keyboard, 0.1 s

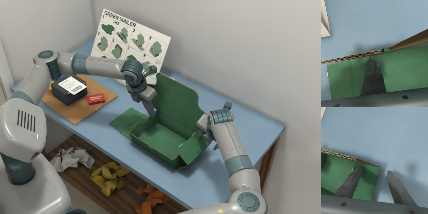R 185 1134 1049, -5 88 47, 79 32 -52, 66. L -35 1154 1225, 27 95 13, 72 -12 -68, 0. Base. Camera 1237, 0 67 74, 100 0 0

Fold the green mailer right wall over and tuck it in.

R> a9 f4 w8 i1 l1 L> r1
